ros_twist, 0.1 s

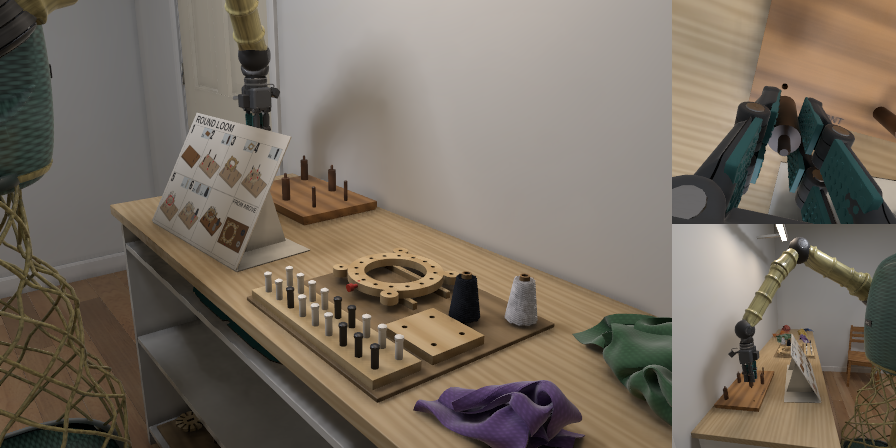R 751 116 165, -1 0 -100, -3 -100 0, 18. Base. Camera -97 -1460 521, 55 77 -33, 81 -58 -1

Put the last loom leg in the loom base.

twist: {linear: {x: -0.008, y: 0.005, z: -0.053}, angular: {x: 0.00, y: 0.00, z: 0.00}}
gripper: {position: 0.009}
cmd_vel: {linear: {x: 0.000, y: 0.000}, angular: {z: 0.00}}
